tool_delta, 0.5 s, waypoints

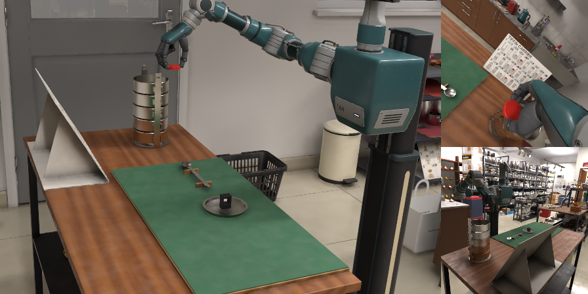R -133 429 1959, 1 100 -1, -88 0 -47, 42, tips 14 19 124, 23 75 125, 6 76 125, -10 43 56, -22 41 51. Base. Camera 737, 2 34 94, 100 -5 0

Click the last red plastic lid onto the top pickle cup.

R404537521500498521485t501517497i499493499m500491498r500500500l501500500 B500500500
